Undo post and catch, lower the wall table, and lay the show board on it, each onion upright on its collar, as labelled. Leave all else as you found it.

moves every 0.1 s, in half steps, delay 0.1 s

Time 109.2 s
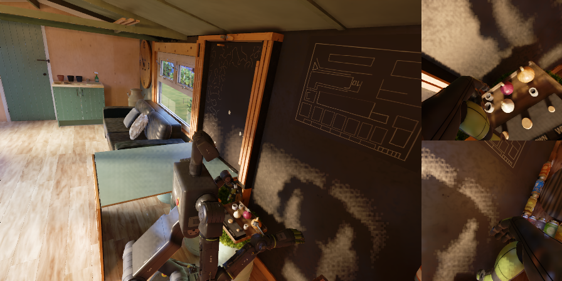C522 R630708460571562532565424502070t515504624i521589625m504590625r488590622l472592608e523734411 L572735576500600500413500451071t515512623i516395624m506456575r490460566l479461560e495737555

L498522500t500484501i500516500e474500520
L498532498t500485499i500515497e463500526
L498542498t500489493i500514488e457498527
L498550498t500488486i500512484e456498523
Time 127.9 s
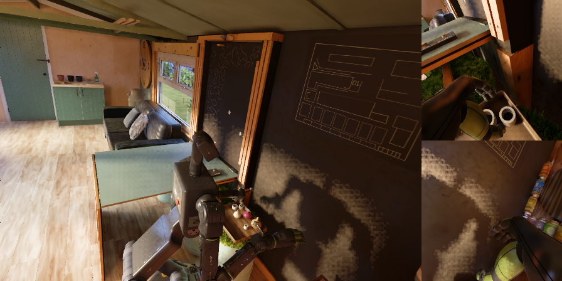C522 R630708460571562532565424503070t515504624i521589625m504590625r488590622l472592608e523734411 L592775622530594517536505407053t515488624i523419625m506419626r490460566l479461560e512728570

L521532506
L523542506
L515540505
L504532501498500500500
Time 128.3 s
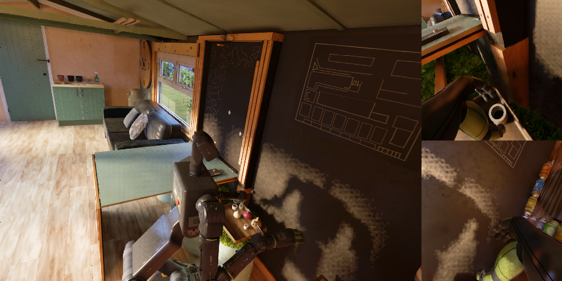C522 R630708460571562532565424503070t515504624i521589625m504590625r488590622l472592608e523734411 L597784623530594517536505407053t515488624i523419625m506419626r490460566l479461560e518726569

L498522500
L498512500
hold
hold
